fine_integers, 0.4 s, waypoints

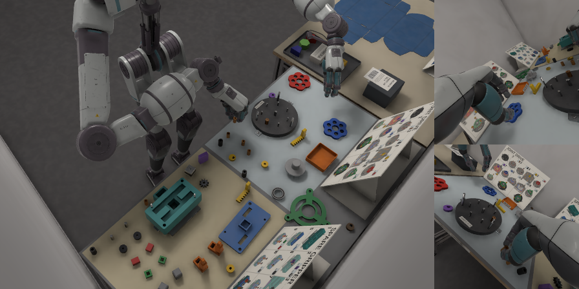R 415 43 924, 4 2 -100, 94 35 4, 1, tips 21 42 153, 24 72 155, 9 54 83. L 570 388 970, 35 -32 -88, -66 58 -48, 30, tips 21 -33 153, 30 -83 155, 6 -83 155. Base. Camera 1111 -698 2249, -41 38 -83, 65 76 3
41518,4280,92448,17822,25623,603,72,2127,4206,15289,2426,7218,15474,896,5418,8291,56963,38824,96978,-11736,26151,-6634,2984,2128,-3288,15341,2963,-8329,15466,576,-8295,15468,0,0,0

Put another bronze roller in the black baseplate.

43054,12195,96448,17672,25736,621,86,2223,4585,15208,2426,6818,15374,893,5403,8142,56971,38871,96870,-11763,26212,-6513,2994,2132,-3208,15328,2960,-8351,15471,601,-8234,15403,4,33,1
